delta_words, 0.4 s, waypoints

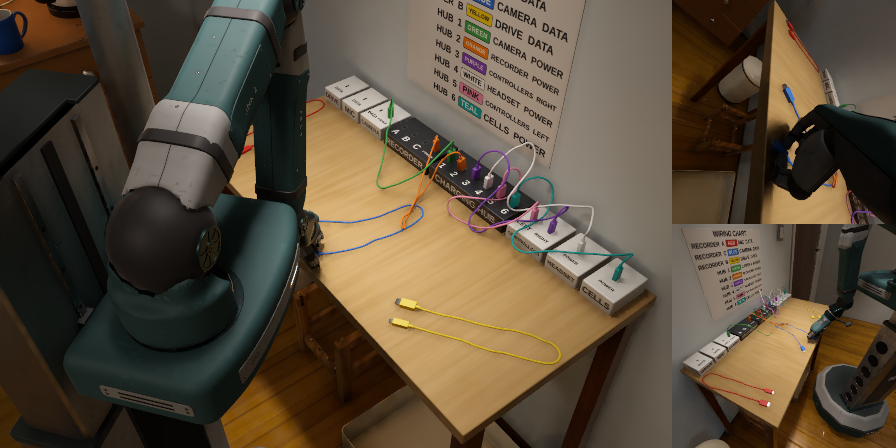R -79 900 875, 28 96 2, -3 -1 100, 2, tips 18 34 106, 19 58 106, 7 43 65. Base. Camera 897, -3 68 73, 100 5 0

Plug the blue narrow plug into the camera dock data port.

R left 2 down 3 away 2 tipaway 1 cw 14 tipleft 11 close 2t501504499i501495499m500501499 B500500500
